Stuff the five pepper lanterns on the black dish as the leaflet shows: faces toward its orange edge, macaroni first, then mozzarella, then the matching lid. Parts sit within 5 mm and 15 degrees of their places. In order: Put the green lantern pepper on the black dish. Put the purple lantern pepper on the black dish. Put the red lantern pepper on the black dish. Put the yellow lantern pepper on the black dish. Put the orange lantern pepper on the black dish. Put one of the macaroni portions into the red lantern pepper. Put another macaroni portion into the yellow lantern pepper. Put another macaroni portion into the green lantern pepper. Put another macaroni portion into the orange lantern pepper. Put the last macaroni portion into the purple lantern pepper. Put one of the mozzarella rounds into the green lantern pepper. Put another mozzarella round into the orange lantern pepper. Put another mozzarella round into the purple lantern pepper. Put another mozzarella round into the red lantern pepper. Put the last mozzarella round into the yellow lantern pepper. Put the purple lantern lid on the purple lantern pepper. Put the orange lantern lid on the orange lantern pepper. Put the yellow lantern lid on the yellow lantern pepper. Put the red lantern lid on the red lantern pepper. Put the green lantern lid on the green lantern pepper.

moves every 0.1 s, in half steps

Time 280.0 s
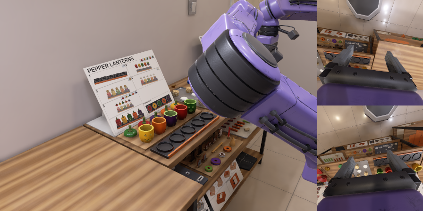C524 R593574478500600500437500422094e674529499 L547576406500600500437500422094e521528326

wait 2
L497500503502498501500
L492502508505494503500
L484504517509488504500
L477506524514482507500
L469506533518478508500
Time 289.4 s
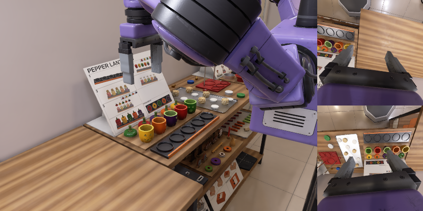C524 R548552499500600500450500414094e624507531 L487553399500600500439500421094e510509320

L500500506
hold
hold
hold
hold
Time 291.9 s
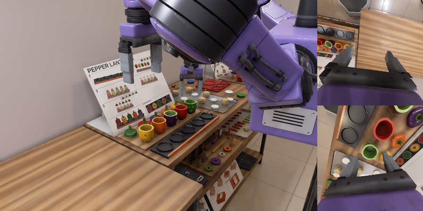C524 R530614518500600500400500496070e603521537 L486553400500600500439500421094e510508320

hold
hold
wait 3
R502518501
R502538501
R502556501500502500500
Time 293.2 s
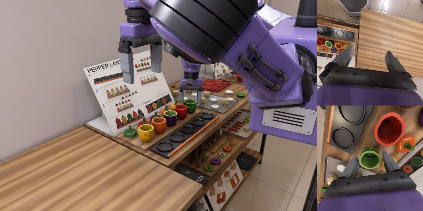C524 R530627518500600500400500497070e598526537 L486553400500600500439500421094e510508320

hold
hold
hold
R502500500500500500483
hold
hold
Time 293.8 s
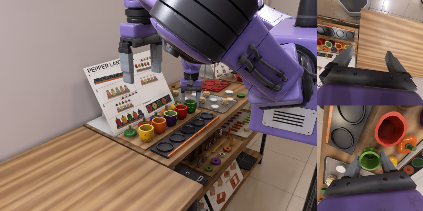C524 R531628518500600500400500497057e598527537 L486553400500600500439500421094e510508320

R500500500
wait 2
R500484500500496500500
R500464500500490500500
R500434498500478500500
R499412494500466500500e533472500
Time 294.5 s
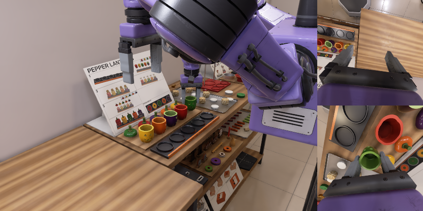C524 R531622518500600500400500491056e599525537 L486553400500600500439500421094e510508320

R496408470500458500500e524470496
R491416442500454500500e504472491
R487444410500454498500e475472484
R484470390500454498500e451478477
R483490378500454498500e435482473
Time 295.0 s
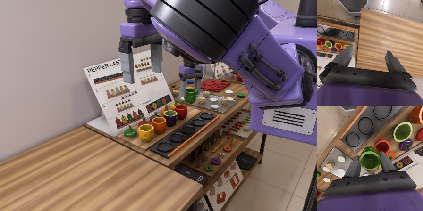C524 R528609504500600500408500461056e599519535 L487553400500600500439500421094e510508320

R482498374500454500500e428488469
R482506374500454500500e423492464
R483516376498454500500e420500461
R485532386498454500500e420514463
R487548402498454500500
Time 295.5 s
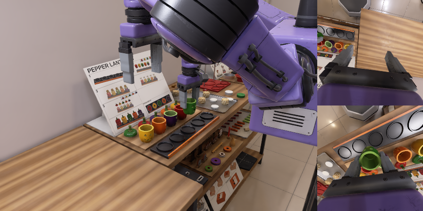C524 R525612480500600501424501434056e584518528 L487553400500600500439500421094e510509320

R490556430498458500500
R496554460498466500500
R497538482498478500500
hold
hold
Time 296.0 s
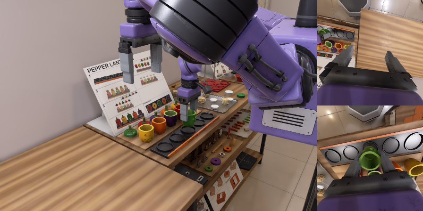C524 R524620473500600500438500422056e575523524 L486553400500600500439500421094e510509320

hold
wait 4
R500512500
R500524500
R500534500e490522501
R500534500e490524501
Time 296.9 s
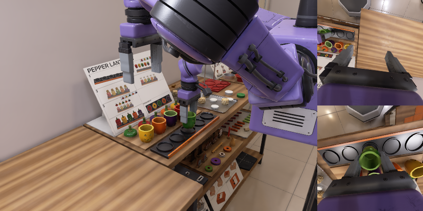C524 R524623473500600500438500422056e574524524 L487553400500600500439500421094e510509320

R500526500
R500518500
hold
R500504500500500502510
hold
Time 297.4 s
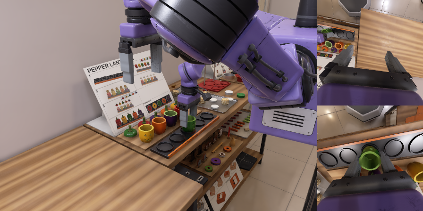C524 R524627473500600500438500422057e573527524 L486553400500600500439500421094e510509320

hold
hold
hold
hold
R500484500500496500500
R498468500500490500500
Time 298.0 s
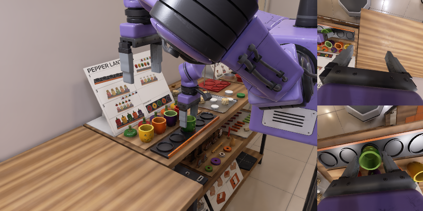C524 R524626473500600500439500421066e574527524 L486553400500600500439500421094e510509320

R495446503500478500500
R488436509500466500504e521480509
R464446530502458500500e515496511
R440466548500454500500e504518509
R423488563500454498500e493532506
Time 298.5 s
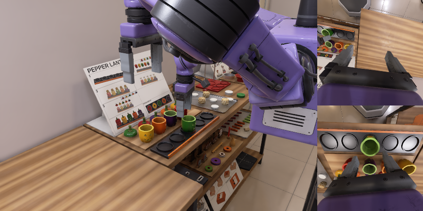C524 R518616478499600500459500409070e577524526 L487553400500600500439500421094e510508320

R421498563500454498500e486538502
R431500555500460500500
R448500540500466502500
R469498524500478502500
hold
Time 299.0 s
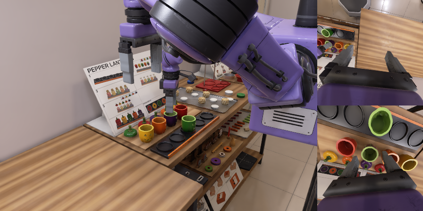C524 R507616487500600499482499402070e574530526 L486553400500600500439500421094e510508320

hold
hold
hold
R500500500
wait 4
R500522500
R500544500500502500500
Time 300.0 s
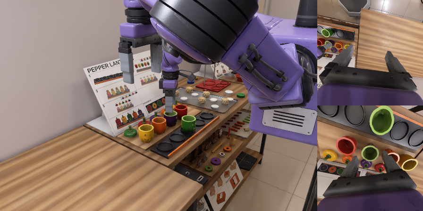C524 R506616487500600500483500401070e574530526 L486553400500600500439500421094e510508320

R500560500e487534497
R498562500
R498548500
R500532500
R500516500
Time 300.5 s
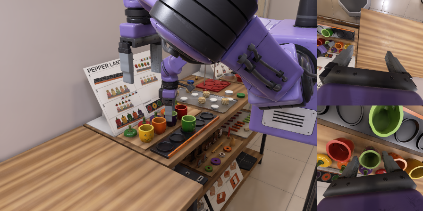C524 R506627487500600500482500402070e572536525 L486553400500600500439500421094e510509320

hold
hold
hold
R500500500500500500483
hold
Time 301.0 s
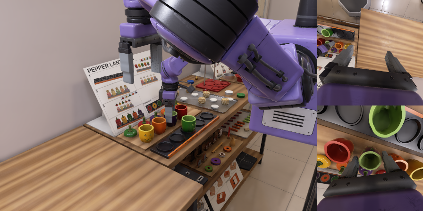C524 R506628487500600500482500402057e572536525 L486553400500600500439500421094e510509320

hold
hold
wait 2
R502480500500504500500
R502456500500508500500
R505420503500514500500e520454507
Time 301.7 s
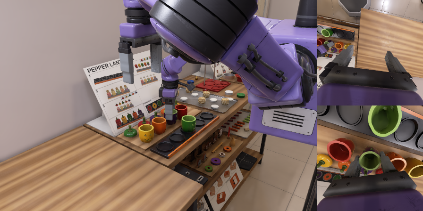C524 R506624487500600500480500402055e572535525 L486553400500600500439500421094e510509320

R516398506500520500500e532442510
R546404517500526500500e558442526
R582426531500530500500e584448538
R612460544500530498500e608464551
R629482552500530498500e623478553
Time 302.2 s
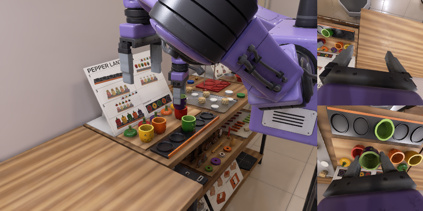C524 R518609492499600500463500407055e584525531 L486553400500600500439500421094e510509320

R636498556500530498500e633492551
R638508554500530498500e638508545
R628526548500530498500e629526537
R616546541500530498500
R584560530501526498500
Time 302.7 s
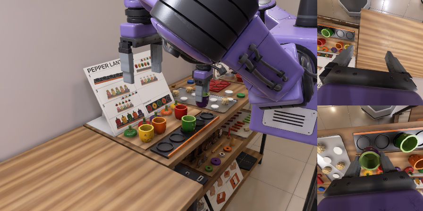C524 R543613502499600500445499416055e610526540 L487553400500600500439500421094e510509320

R554562519501522498500
R525546510
R511526503500508498500
hold
hold
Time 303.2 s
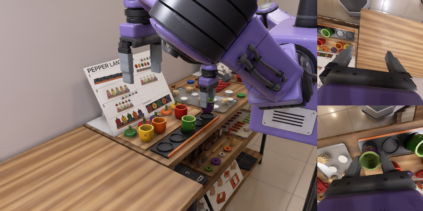C524 R548620504500600500439500421055e615530541 L486553400500600500439500421094e510508320

hold
hold
hold
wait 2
R500512500
R502524500
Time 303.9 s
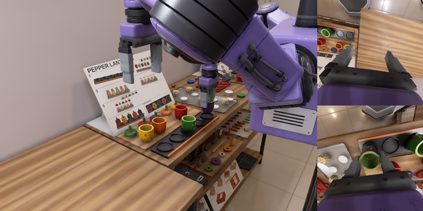C524 R548621504500600500438500421055e615530541 L487553400500600500439500421094e510508320

R502534500
R502534500
R500526500
R500516500
R500508500
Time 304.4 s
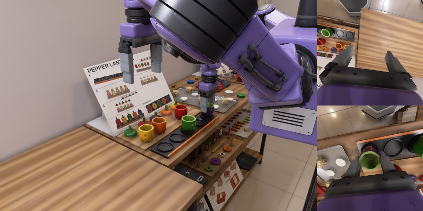C524 R548626504500600500438500421055e612532541 L486553400500600500439500421094e510508320

R500504500500500502510
hold
hold
hold
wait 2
R500488500500496500500
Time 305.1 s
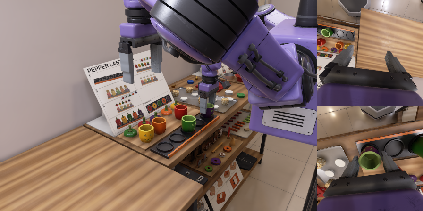C524 R548627504500600500438500421065e612532541 L487553400500600500439500421094e510508320

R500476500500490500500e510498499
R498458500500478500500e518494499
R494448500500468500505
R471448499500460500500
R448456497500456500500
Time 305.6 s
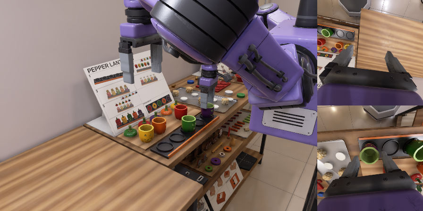C524 R547620504499600500450499413065e615531541 L487553400500600500439500421094e510509320

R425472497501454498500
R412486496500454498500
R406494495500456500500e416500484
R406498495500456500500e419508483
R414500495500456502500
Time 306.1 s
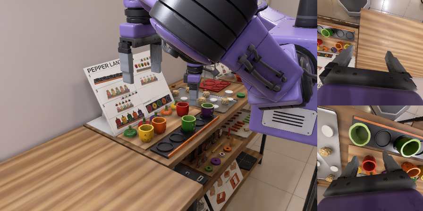C524 R531616503501600500479500402070e600528538 L486553400500600500439500421094e510508320

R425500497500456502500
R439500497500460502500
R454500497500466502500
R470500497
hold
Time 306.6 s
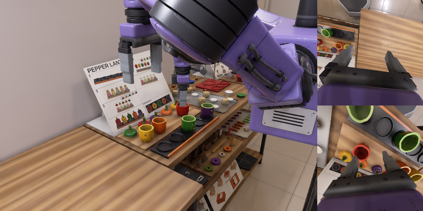C524 R519616502500600500505500400070e590530535 L486553400500600500439500421094e510508320

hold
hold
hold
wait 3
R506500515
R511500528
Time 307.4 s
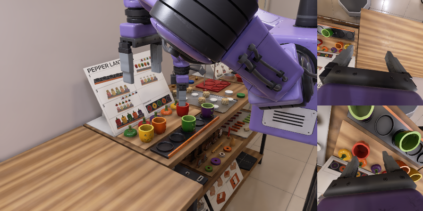C524 R518616502500600500506500400070e589530535 L486553400500600500439500421094e510508320

R515500542500502500500
R517500543e530508513
R512500532e523508511
R506500517500502500500
hold
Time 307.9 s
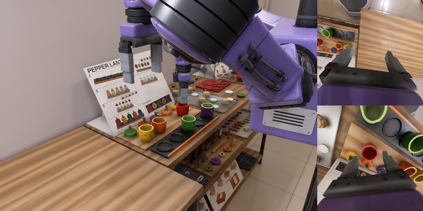C524 R521616509500600500505500400070e594531537 L487553400500600500439500421094e510508320

hold
hold
hold
hold
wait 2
R500522500
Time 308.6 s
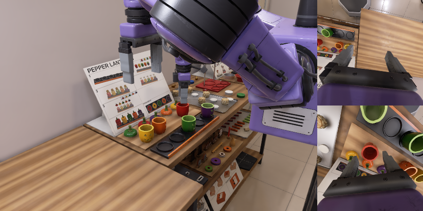C524 R521616509500600500505500400070e594531537 L486553400500600500439500421094e510508320

R500544502
R502560501
R500562502
R500548500e487526499
R500532500
